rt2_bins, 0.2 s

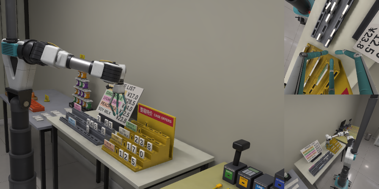R 487 -346 188, -1 1 -100, 96 -27 -1, 28, tips 0 -21 200, 18 10 200, -17 10 199. Base. Camera -898 -1525 774, 79 56 -24, 59 -80 6

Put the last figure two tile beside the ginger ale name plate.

0 131 165 125 128 127 129 214 128 128 128 128 128 128 128 128 128 128 128 128
